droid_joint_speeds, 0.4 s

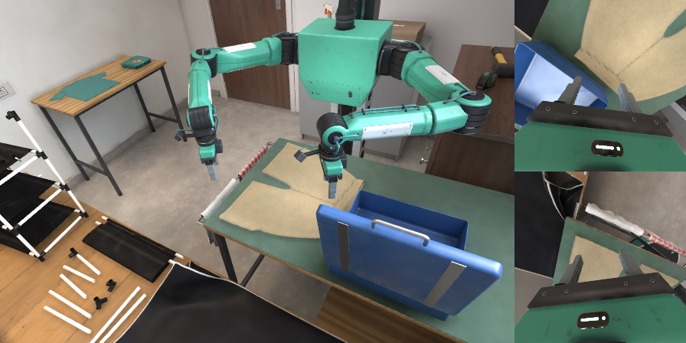R joints 99 29 -102 71 -80 86 -84, 724 -207 921, 0 0 -100, -83 -56 0, 70. L joints 93 36 -89 91 92 -93 -3, 638 183 925, -1 0 -100, -84 -55 1, 71. Torso joints 543. Base. Camera 1311 428 1610, -60 -46 -65, -52 84 -11

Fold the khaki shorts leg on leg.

[-0.16, -0.26, -0.03, -0.37, -0.02, -0.12, 0.43, 0.43, -0.15, -0.04, -0.03, -0.19, -0.12, 0.13, -0.69, 0.42, 0.000, 0.000, 0.000, 0.000]
